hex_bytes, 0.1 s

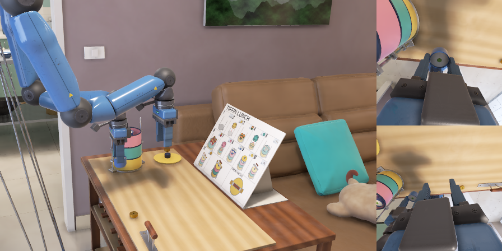R -70 522 1437, 0 100 0, 47 0 -88, 51. L -244 625 1523, 1 100 0, 34 0 -94, 47. Base. Camera 1539, 1 31 95, 100 -3 0

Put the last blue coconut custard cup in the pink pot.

80080080080080080075C8907A87147FD7F693F967800800800
